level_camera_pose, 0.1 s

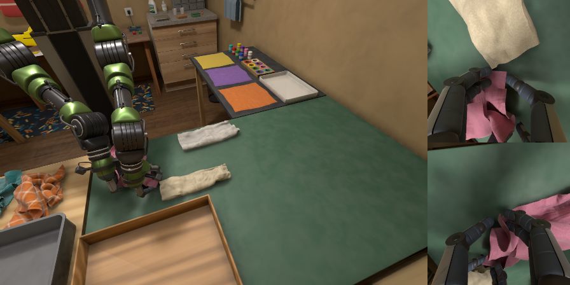R -361 575 391, -3 100 8, -31 -9 95, 16, tips 0 -17 145, 12 16 147, -12 16 147. L -238 577 392, 12 94 32, -33 34 -88, 23, tips 0 21 145, 12 -20 147, -12 -19 146. Base. Camera 600, -3 70 72, 100 4 0
R410644348497600508469491595016t500500500i500500500m500500500 L440644348512594532467534412023t500500500i500500500m500500500 B500500500

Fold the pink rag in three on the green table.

R410644348497600508469492595016i500500501 L440645348512594532467534412024i500501499
